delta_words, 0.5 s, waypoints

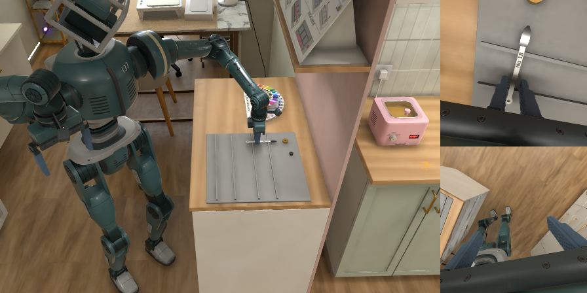R -381 685 707, 0 100 0, -68 0 -73, 110. L 152 1160 1302, 0 100 1, 2 1 -100, 20. Base. Camera 1191, -1 68 73, 100 1 0

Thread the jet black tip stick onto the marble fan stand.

R right 0 L down 5 tipaway 0 B500500500
